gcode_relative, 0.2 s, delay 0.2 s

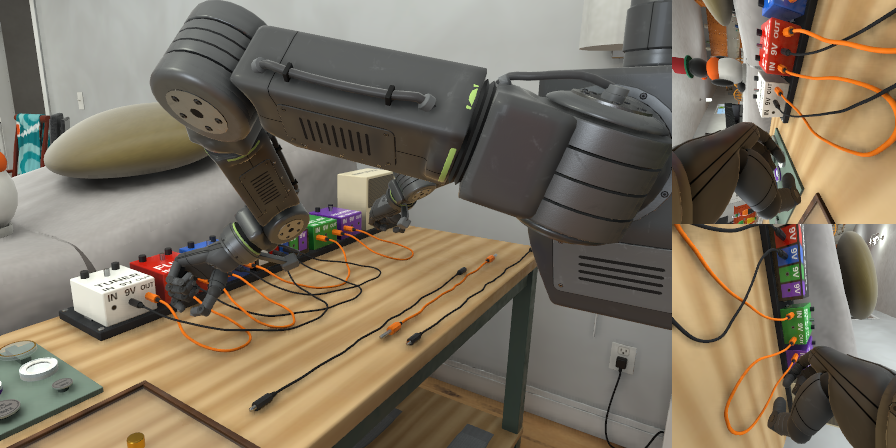R 575 -348 833, 6 -64 -77, 99 11 -1, 7, tips 14 25 90, 15 54 92, 5 36 62, -8 34 55, -18 32 50. L 573 223 833, -4 64 -76, -100 -5 1, 7, tips 15 -25 90, 15 -54 92, 5 -36 62, -8 -34 55, -18 -33 50. Base. Camera -3 616 1135, 59 -77 -25, -79 -61 -1

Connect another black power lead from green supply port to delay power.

T1 G91 G1 X-2.1 Y0.0 Z1.4 A0.0 B0.0 C0.0 S7.0
T2 G91 G1 X-2.1 Y0.0 Z1.4 A0.0 B-0.2 C0.0 S7.0
M100 (base) -49.9 0.0 -0.1
